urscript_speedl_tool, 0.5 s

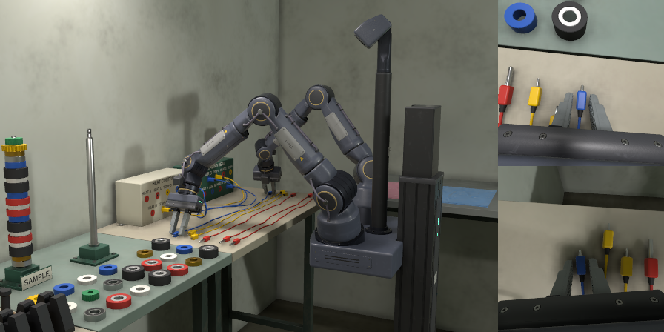R 88 508 2474, 13 87 48, 96 1 -28, 24. L -230 510 1842, -22 86 -45, -90 0 44, 24. Base. Camera 526, 0 16 99, 100 0 0

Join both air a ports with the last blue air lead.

speedl(in_tool([-0.001, 0.001, 0.000, 0.00, 0.00, 0.00]), a=5) # right
rq_move(255) # right
speedl(in_tool([0.000, 0.000, 0.000, 0.00, 0.00, 0.00]), a=5) # left
rq_move(255) # left
set_base([0.000, 0.000, 0.000])
